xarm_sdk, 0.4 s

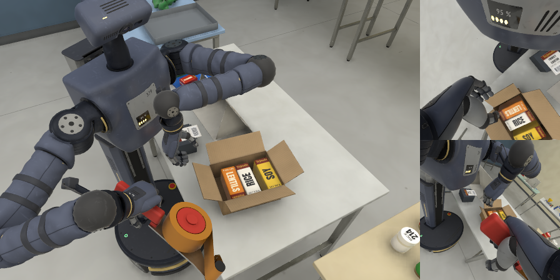R 353 -262 365, -9 0 -100, -6 100 0, 6, tips -3 11 123, 20 33 74, 5 30 76, -8 23 75, -18 29 88. L 296 -7 314, 36 53 -77, 43 63 64, 36, tips 15 -22 124, 21 -73 125, 4 -73 126, -13 -73 122, -28 -75 109. Base. Camera 716 -440 1024, -41 53 -75, 81 59 -3
right.set_servo_cartesian([352.8, -261.6, 365.3, 179.9, -5.1, -176.4])
right.set_gripper_position(51)
right.move_thumb(-2.6, 11.1, 123.1)
right.move_index(20.0, 33.5, 74.2)
right.move_middle(5.0, 30.3, 75.8)
right.move_ring(-7.9, 23.0, 74.8)
right.move_little(-18.4, 29.2, 88.0)
left.set_servo_cartesian([296.4, -6.9, 313.6, 140.1, 0.2, 145.6])
left.set_gripper_position(319)
left.move_thumb(15.3, -21.6, 124.2)
left.move_index(21.4, -72.6, 125.3)
left.move_middle(4.3, -72.6, 125.5)
left.move_ring(-12.7, -72.9, 121.8)
left.move_little(-27.7, -75.3, 108.8)
base.move(0.0, 0.0, 0.0)

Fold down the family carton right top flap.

right.set_servo_cartesian([352.8, -261.2, 366.9, 179.9, -4.2, -176.4])
right.set_gripper_position(46)
right.move_thumb(-2.6, 12.4, 123.3)
right.move_index(20.0, 34.8, 71.5)
right.move_middle(5.1, 31.0, 71.7)
right.move_ring(-8.0, 22.2, 70.7)
right.move_little(-15.8, 28.2, 86.7)
left.set_servo_cartesian([295.4, -5.8, 313.5, 140.1, 0.2, 145.6])
left.set_gripper_position(317)
left.move_thumb(15.3, -20.9, 124.1)
left.move_index(22.2, -72.8, 125.3)
left.move_little(-27.8, -75.3, 108.8)
base.move(1.6, 0.1, 7.5)
